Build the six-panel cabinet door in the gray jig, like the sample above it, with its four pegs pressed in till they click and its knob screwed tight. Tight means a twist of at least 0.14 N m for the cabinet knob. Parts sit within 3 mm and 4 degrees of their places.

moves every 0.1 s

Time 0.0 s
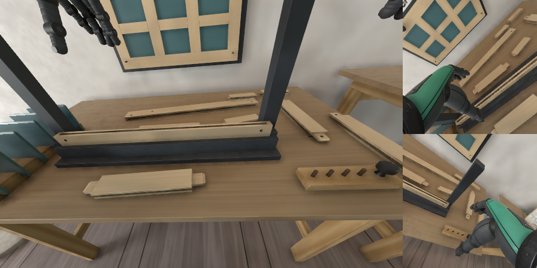C538 R554503287500600500517500599096t515488623i521606624m504606625r487607622l472604602e611502228 L452506322500600500484500401096t515512623i521394624m504394625r487393622l472396602e391509262 E510513

hold
E501510
E503533
E506558
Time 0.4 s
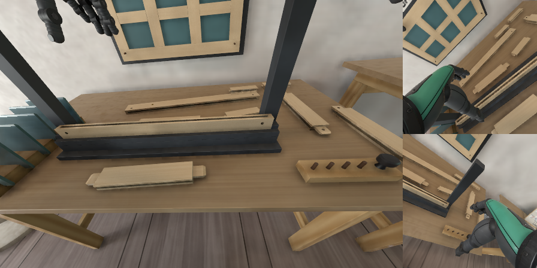C542 R555502287500600500518500598096t515488623i521606624m504606625r487607622l472604602e611501227 L453504323500600500483500401096t515512623i521394624m504394625r487393622l472396602e391508263 E511517

E507569
E506558
hold
hold
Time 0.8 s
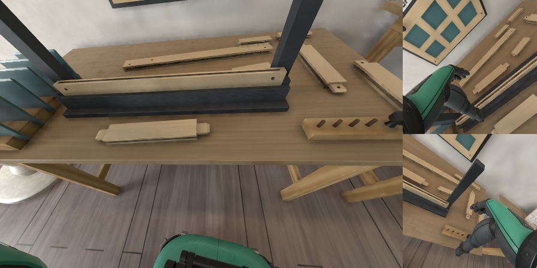C555 R557497288500600500520500598096t515488623i521606624m504606625r487607622l472604602e612496226 L456499326500600500481500402096t515512623i521394624m504394625r487393622l472396602e392503268 E512530

hold
hold
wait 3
R500497499 L500497499
R500491498e499498505 L500491498e502499505
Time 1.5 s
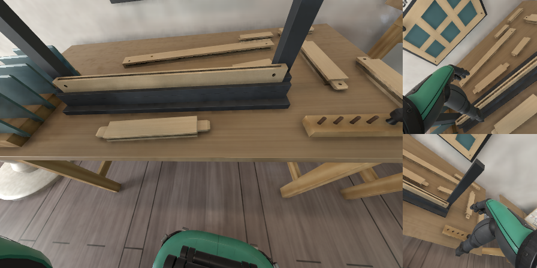C556 R557497288500600500520500598096t515488623i521606624m504606625r487607622l472604602e612496226 L456499326500600500481500402096t515512623i521394624m504394625r487393622l472396602e393502268 E512531

R499484497501500500500e499493507 L499483497501500500500e503495506
R499478497e498485503 L499477497e503487503
R499475496e497482502 L499474496501500500500e505483503
R500473498e496480502 L500473498e507482503
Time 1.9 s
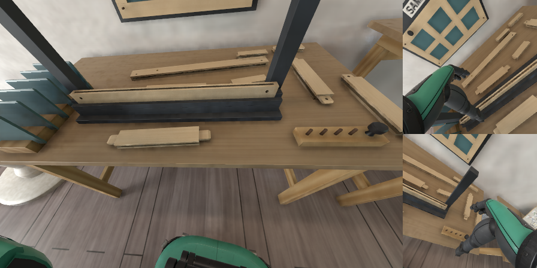C553 R558498292500600501521499598096t515488623i521606624m504606625r487607622l472604602e612501233 L457500330500600501480501402096t515512623i521394624m504394625r487393622l472396602e396509276 E512531

R500475500501500500500e496480500 L500475500e506481501
R500480501e498481498 L500480501e504482498
R500480500e498480497 L500480500e503481497
R500479500e497478496 L500479499e503479497
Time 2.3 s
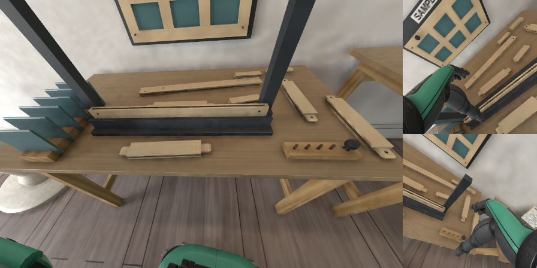C549 R559502298500600502521498598096t515488623i521606624m504606625r487607622l472604602e612507239 L458504337500600501480501402096t515512623i521394624m504394625r487393622l472396602e399515283 E512531

R500480500e497479496 L500480500e503480497
R500481500e497480497 L500481501e503482498
R500480501e497479497 L500480501e504482498
R500480501e497478496 L501480501e504481497
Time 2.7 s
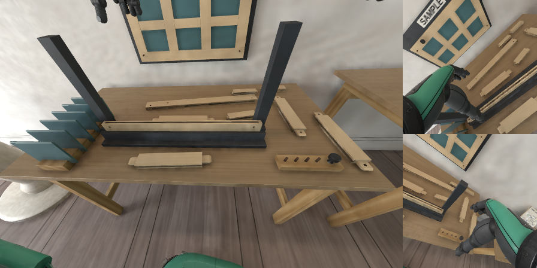C545 R561507305500600502521498598096t515488623i521606624m504606625r487607622l472604602e612511243 L460508344500600501480501402096t515512623i521394624m504394625r487393622l472396602e402519288 E512531

R500480501499500500500e497478496 L500480501e504481498
R500479501e496479497 L500480501e506482499
R500483501e497484498 L500484501499500500500e506486500
R501488502e498488499 L500488502e507491501
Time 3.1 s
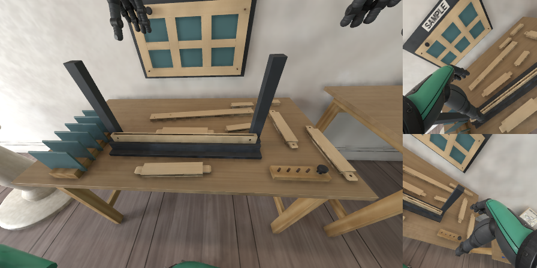C542 R562510310500600500521499598096t515488623i521606624m504606625r487607622l472604602e611514248 L461512350500600500479501402096t515512623i521394624m504394625r487393622l472396602e406524293 E512531

R501491503e500489498 L501492503e505492500
R500497502e500494499 L501497501500500501500e504498501
R500501500499500500500 L500501500
hold
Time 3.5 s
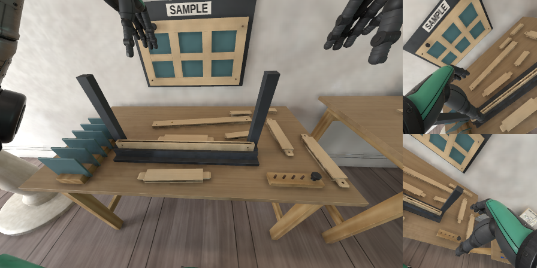C541 R563515315500600500522500598096t515488623i521606624m504606625r487607622l472604602e612518251 L462518354500600500479500402096t515512623i521394624m504394625r487393622l472396602e408530297 E512531

hold
hold
R506506500501500500500e506502492 L501508502t500498501i500502501m500502500r500502500l500501501e496502498
R513515503502501501500e512506484 L503521506500499499500t500493501i500507501m500508500r500508500l500505503e492505496
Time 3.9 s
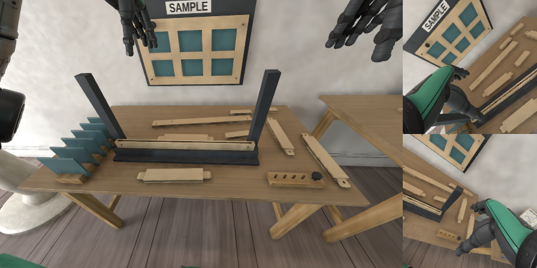C541 R563515314500600500521500598096t515488623i521606624m504606625r487607622l472604602e613518249 L462517354500600500479500402096t515512623i521394624m504394625r487393622l472396602e408530296 E512531

R522525508503502501500e516515480 L505534512500498499500t500489501i500511501m500512500r500512500l500508504e491511496
R528532511503502501500e517520479 L506542516500498500500t500488500i500512500m500512500r500512500l500508504e492517497
R530536512503502501500 L506546517500498500500t500494501i500502500m500501500r500505500
R529535511503502501500 L506546516500498500500t500481501i500509501m500504500r500504500l501504502
